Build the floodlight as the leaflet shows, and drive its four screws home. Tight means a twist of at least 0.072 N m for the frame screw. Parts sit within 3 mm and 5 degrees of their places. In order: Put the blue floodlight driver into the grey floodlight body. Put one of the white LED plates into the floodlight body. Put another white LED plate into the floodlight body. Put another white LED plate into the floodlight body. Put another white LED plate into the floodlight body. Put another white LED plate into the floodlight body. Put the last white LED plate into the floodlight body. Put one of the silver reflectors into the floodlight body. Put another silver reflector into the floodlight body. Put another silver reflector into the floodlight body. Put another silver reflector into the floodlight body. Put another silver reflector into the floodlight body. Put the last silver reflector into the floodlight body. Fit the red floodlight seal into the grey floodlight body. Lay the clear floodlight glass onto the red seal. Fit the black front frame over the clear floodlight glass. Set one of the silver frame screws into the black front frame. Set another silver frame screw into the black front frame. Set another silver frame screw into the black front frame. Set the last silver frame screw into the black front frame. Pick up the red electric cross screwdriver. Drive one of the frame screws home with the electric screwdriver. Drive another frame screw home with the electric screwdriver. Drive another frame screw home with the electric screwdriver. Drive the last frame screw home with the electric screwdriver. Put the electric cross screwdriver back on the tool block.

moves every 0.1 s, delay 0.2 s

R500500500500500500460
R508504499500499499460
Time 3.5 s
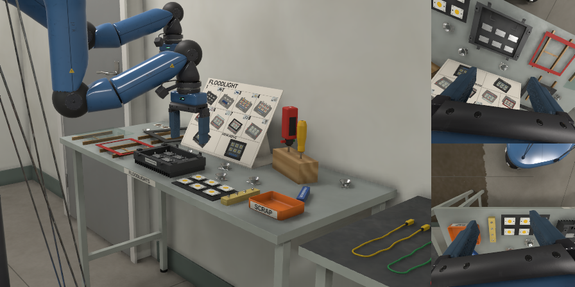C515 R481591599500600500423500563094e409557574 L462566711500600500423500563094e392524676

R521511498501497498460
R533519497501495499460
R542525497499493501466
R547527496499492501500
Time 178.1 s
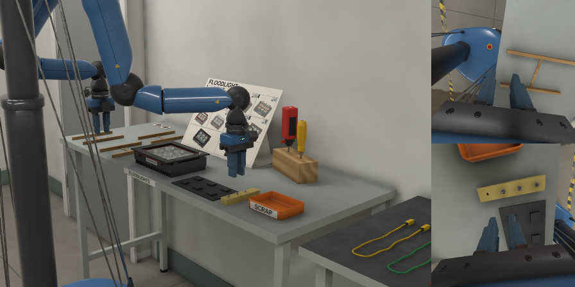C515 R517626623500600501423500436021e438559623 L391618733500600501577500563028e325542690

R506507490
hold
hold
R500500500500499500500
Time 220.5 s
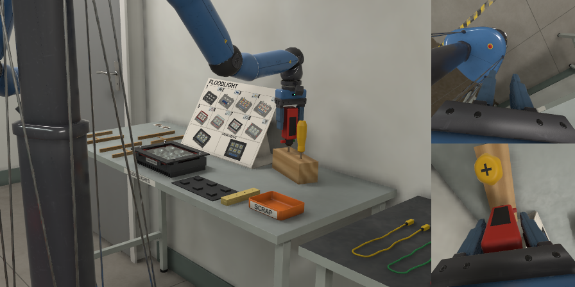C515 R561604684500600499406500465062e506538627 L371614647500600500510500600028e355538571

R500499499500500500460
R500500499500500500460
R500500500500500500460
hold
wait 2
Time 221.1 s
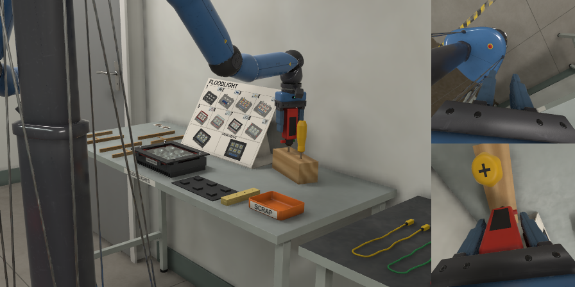C515 R562604684500600500406500465062e506538627 L371614647500600500510500600028e355538571

hold
hold
R500500500500500500460
R500500500500500500490
R500500500500500500490
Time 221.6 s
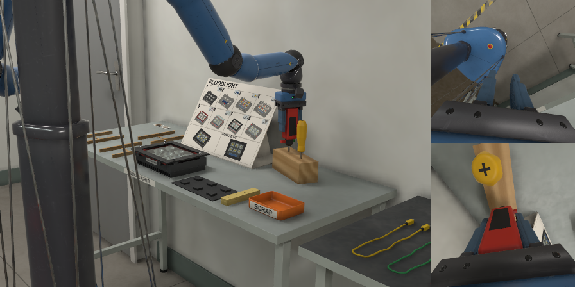C515 R562604684500600500406500465046e506538627 L371614647500600500510500600028e355538571

R500500500500500500490
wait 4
R500496500
R500492500
R500484500
R499477500
R499472500
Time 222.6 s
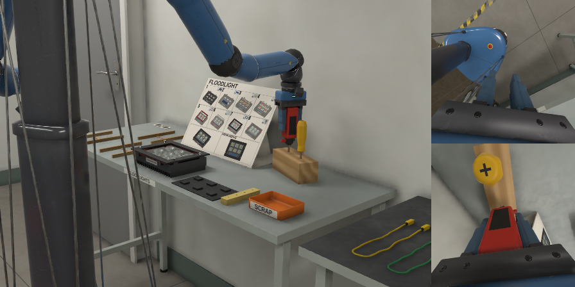C515 R562602684500600500406500465046e505538627 L371614648500600500510500600028e355538571

R500471500
R500475500
R500481500
R500485501
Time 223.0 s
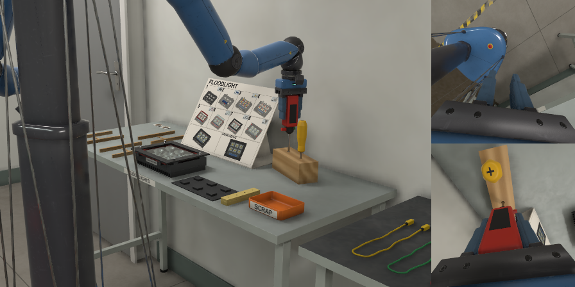C515 R561590684500600500406500465046e506538627 L371614647500600500510500600028e355538571

R498488501
R486490501
R471492502
R455496503
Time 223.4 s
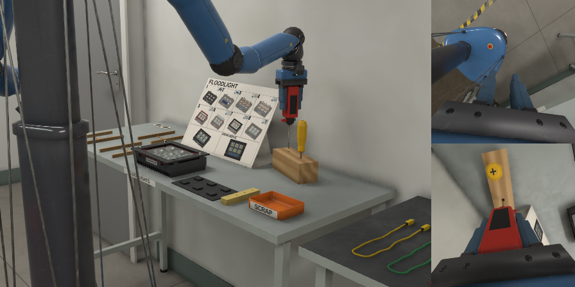C515 R561584684500600500406500465046e505539627 L371614648500600500510500600028e355538571

R444499504
R440500505502500498500
R441500505505500497500
R441500505505500499500
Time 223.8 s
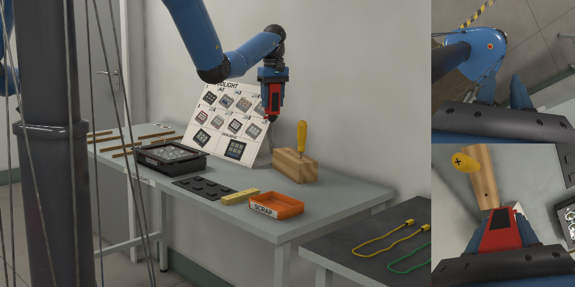C515 R540583686501600500406501465046e491546622 L371614648500600500509500600028e355538571

R441500506504500500500
R441501510
R442501515501500501500
R444500521500500502500
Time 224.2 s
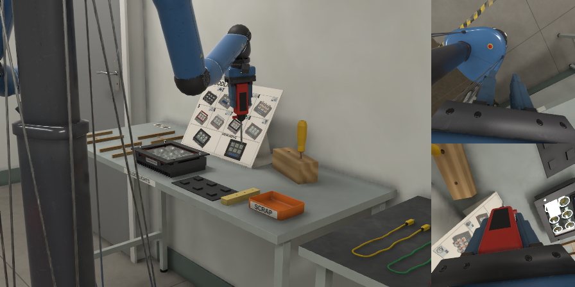C515 R513584689504600507406506465046e479551615 L371614647500600500510500600028e355538571

R446500525499500503500
R448500530497500503500
R450500533496500502500
R451500535496500501500
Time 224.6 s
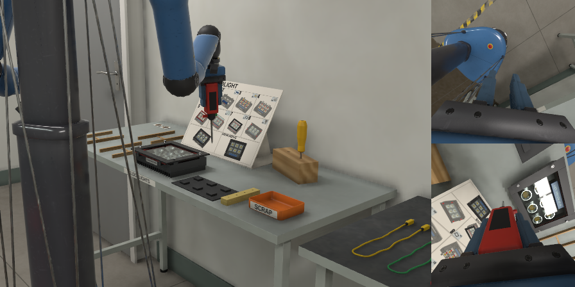C515 R486584700501600505406503465046e473550622 L371614648500600500510500600028e355538571

R451500536496500501500
R452499536
R455498535
R462498529
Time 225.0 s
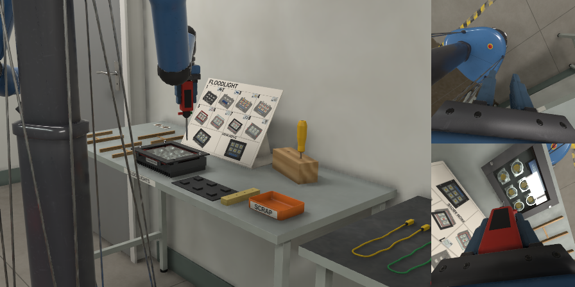C515 R467585713500600499406500465046e466542637 L371614648500600500510500600028e355538571

R471499523
R483501514
R493502506
R498502502
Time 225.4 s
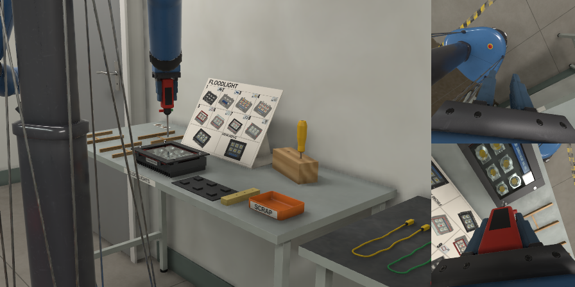C515 R452585725500600499406500465046e461535647 L370614648500600500510500600028e355538571

hold
hold
hold
R500502500
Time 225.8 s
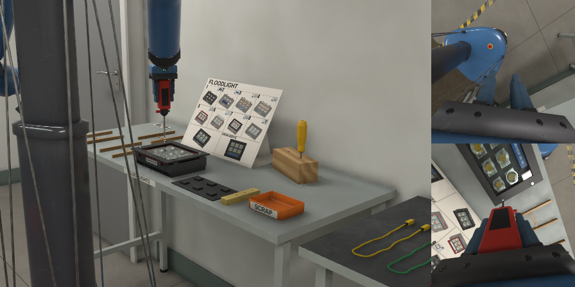C515 R451587726500600499406500465046e460534647 L371614648500600500510500600028e355538571

R500505500
R501505500
R501503500
R500502500
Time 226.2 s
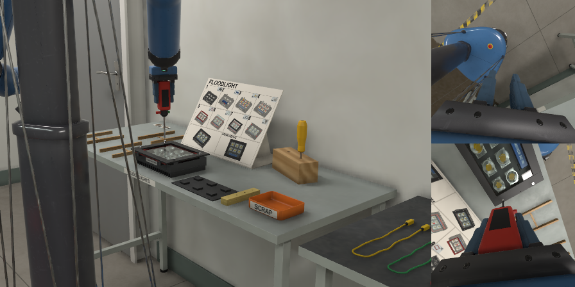C515 R451588726500600499406500465046e460535647 L371614648500600500510500600028e355538571

hold
R500500500
hold
hold
